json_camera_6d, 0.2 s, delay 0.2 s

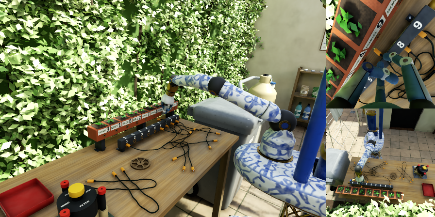R 1 26 1403, -29 80 53, 77 52 -37, 24, tips 0 29 102, 13 8 146, -13 7 146. Base. Camera 602, 4 -95 -32
{"arm": {"position": [0.001, 0.026, 1.403], "rotation": [0.571, -0.306, 0.762, 0.770, 0.523, -0.367], "gripper": 0.024, "thumb": [0.000, 0.029, 0.102], "index": [0.013, 0.008, 0.146], "middle": [-0.013, 0.007, 0.146]}, "base": [0.000, 0.000, 0.000]}

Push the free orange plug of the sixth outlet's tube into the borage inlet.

{"arm": {"position": [-0.007, 0.034, 1.394], "rotation": [0.555, -0.240, 0.797, 0.788, 0.459, -0.410], "gripper": 0.024, "thumb": [0.000, 0.029, 0.102], "index": [0.013, 0.008, 0.146], "middle": [-0.014, 0.007, 0.146]}, "base": [0.000, 0.000, 0.000]}
